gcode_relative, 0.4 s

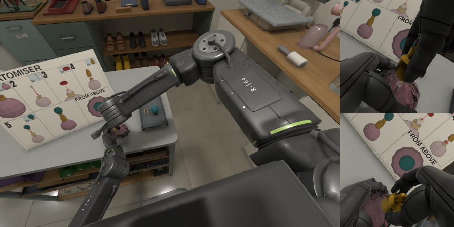R 455 120 89, 0 0 -100, 89 46 0, 31, tips 11 17 104, 20 61 105, 5 60 105, -8 33 49, -18 33 44. L 462 117 36, 74 -48 -47, -54 -84 0, 67, tips 13 2 104, 18 -75 106, 3 -80 105, -10 -79 102, -24 -75 92. Base. Camera 122 -19 570, 55 -16 -82, -28 -96 0

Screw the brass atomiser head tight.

T1 G91 G1 X-0.6 Y-0.9 Z-0.4 A-0.1 B0.5 C36.3 S40.2
T1 M100 (thumb) 1.5 -0.2 0.0
T1 M100 (index) 0.0 1.8 0.0
T1 M100 (middle) 0.0 1.4 0.0
T1 M100 (ring) -0.9 0.8 4.5
T1 M100 (little) -0.2 0.5 3.0
T2 G91 G1 X-1.0 Y-2.1 Z0.0 A0.0 B0.1 C-11.5 S51.8
